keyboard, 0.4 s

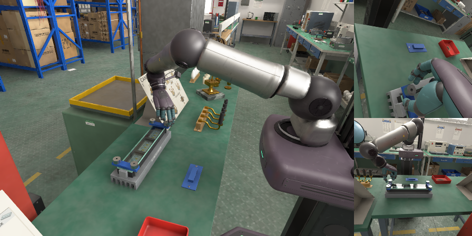R -25 459 783, 0 100 0, 44 0 -90, 38, tips 14 20 124, 24 73 125, 7 73 125, -10 41 66, -21 39 60. Base. Camera 1376, 2 49 87, 100 -4 0

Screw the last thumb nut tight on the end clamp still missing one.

> f1 q45
